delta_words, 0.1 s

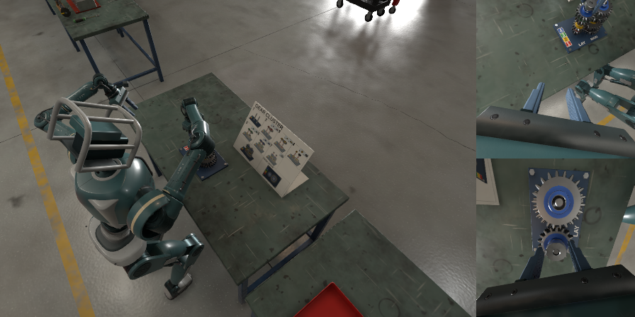R -228 1058 951, 1 100 -1, -62 0 -79, 47. L -551 974 1047, 49 87 -5, -8 -1 -100, 43. Base. Camera 1213, -1 80 60, 100 1 0

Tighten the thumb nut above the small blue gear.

R right 0 ccw 28 B500500500
